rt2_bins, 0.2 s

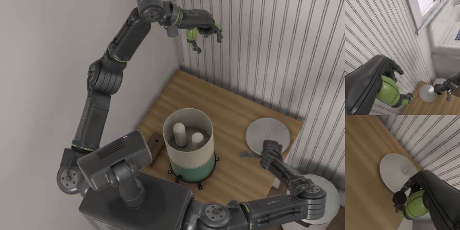R 507 -281 62, 0 1 -100, 99 13 0, 16, tips 15 26 124, 15 69 125, 7 44 68, -10 40 60, -21 39 54. L 480 -66 748, -5 -27 -96, -68 71 -17, 33, tips 15 -14 124, 15 -80 126, 6 -43 74, -10 -40 66, -21 -39 60. Base. Camera -293 -366 1771, 44 26 -86, 36 -93 -10

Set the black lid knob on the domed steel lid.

0 151 131 133 127 129 102 252 128 128 128 128 128 128 128 128 127 128 128 127 127 128 127 128 128 128 128 128 128 169 128 128 128 128 128 128 128 128 128 128 128 128 128 128 128 128 128 128
